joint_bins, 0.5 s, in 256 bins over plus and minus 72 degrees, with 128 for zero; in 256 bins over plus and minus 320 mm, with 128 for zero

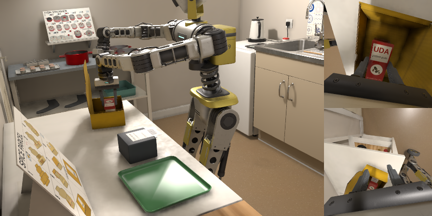R joints 75 70 -70 102 -88 82 -87, 456 -321 1023, 17 22 -96, -87 -44 -25, 51. L joints 80 -3 -91 65 -98 85 -29, 466 -74 930, 0 -1 -100, 99 -12 0, 50. Torso joints 460. Base. Camera 612 1445 1434, -24 -91 -34, -96 28 -6

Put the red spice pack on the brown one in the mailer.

128 128 128 128 128 128 128 118 124 127 125 124 126 124 126 94 128 128 128 128
